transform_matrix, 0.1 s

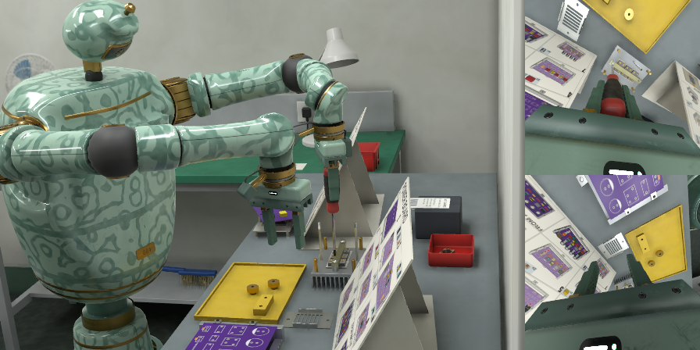R 528 2 196, 0 8 -100, -100 -7 0, 50. L 504 225 220, 0 1 -100, -66 75 1, 29. Base. Camera 1336 -1172 754, -56 78 -29, 82 56 -8
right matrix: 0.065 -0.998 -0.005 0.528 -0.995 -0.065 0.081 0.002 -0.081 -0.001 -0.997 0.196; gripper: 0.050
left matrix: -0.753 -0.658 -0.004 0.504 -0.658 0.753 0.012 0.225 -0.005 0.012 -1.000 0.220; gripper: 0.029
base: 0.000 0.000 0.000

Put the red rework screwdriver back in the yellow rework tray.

right matrix: 0.047 -0.999 -0.007 0.493 -0.965 -0.047 0.259 -0.009 -0.259 -0.005 -0.966 0.241
left matrix: -0.749 -0.662 0.001 0.504 -0.662 0.749 0.013 0.224 -0.009 0.009 -1.000 0.257; gripper: 0.019
